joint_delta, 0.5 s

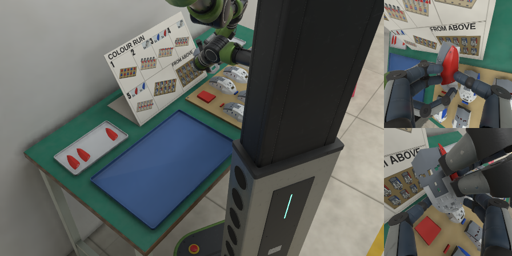R joints -29 -3 86 -10 -44 114, 544 -97 128, 60 -48 -64, -24 -87 43, 54, tips 0 -36 145, 12 36 146, -12 35 146. L joints -42 45 27 -15 -57 159, 576 -103 158, 5 59 -81, 47 -72 -50, 18, tips 0 18 129, 12 -17 130, -12 -17 130. Torso joints 821. Base. Camera -625 463 1050, 66 -27 -70, -38 -92 0

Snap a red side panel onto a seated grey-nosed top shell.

R500500500498501502485t500529491i500476494m500477494 L496499501488501504497t500499500i500501500m500501500 B500500500
